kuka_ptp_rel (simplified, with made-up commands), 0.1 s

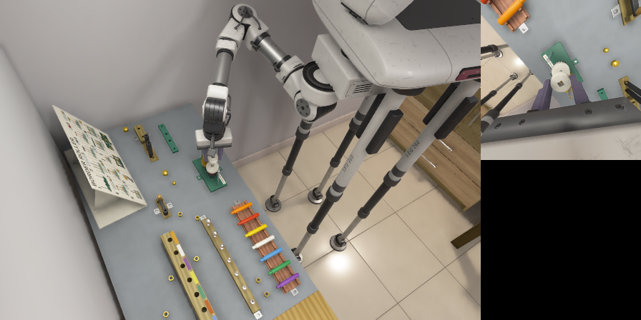R joints 69 105 -91 137 -80 78 -17, 568 0 133, 0 0 -100, 99 -11 0, 36. Torso joints 578. Base. Camera 761 652 1056, -25 -54 -81, -95 29 10

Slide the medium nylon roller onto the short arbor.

PTP_REL {A1 -0.07, A2 -0.14, A3 -0.45, A4 0.04, A5 -0.42, A6 -0.20, A7 0.09}
GRIP(0.3)
